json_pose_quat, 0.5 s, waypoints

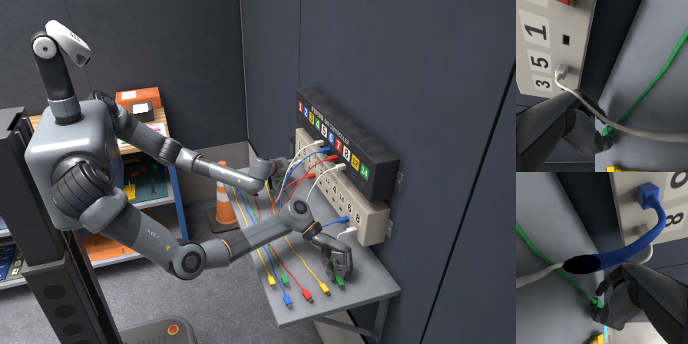R 673 -310 20, -10 -60 -79, 91 -38 18, 10, tips 17 28 123, 25 65 125, 6 44 75, -13 41 67. L 676 228 22, 3 62 -78, -96 -20 -19, 10, tips 17 -28 124, 25 -65 125, 6 -44 75, -13 -40 67. Base. Camera 275 -961 870, 21 81 -55, 96 -28 -4
{"right": {"position": [0.673, -0.310, 0.020], "rotation": [0.244, 0.804, 0.499, -0.212], "gripper": 0.010, "thumb": [0.017, 0.028, 0.123], "index": [0.025, 0.065, 0.125], "middle": [0.006, 0.044, 0.075], "ring": [-0.013, 0.041, 0.067]}, "left": {"position": [0.676, 0.228, 0.022], "rotation": [0.270, -0.750, 0.574, 0.188], "gripper": 0.010, "thumb": [0.017, -0.028, 0.124], "index": [0.025, -0.065, 0.125], "middle": [0.006, -0.044, 0.075], "ring": [-0.013, -0.040, 0.067]}, "base": [0.000, 0.000, 0.000]}

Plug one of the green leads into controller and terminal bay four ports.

{"right": {"rotation": [0.245, 0.803, 0.500, -0.213], "gripper": 0.003, "thumb": [0.017, 0.032, 0.123], "index": [0.025, 0.059, 0.125]}, "left": {"position": [0.676, 0.228, 0.020], "rotation": [0.266, -0.751, 0.575, 0.185], "gripper": 0.003, "thumb": [0.017, -0.034, 0.124], "index": [0.025, -0.061, 0.125], "middle": [0.006, -0.044, 0.076]}, "base": [0.000, 0.000, 0.001]}
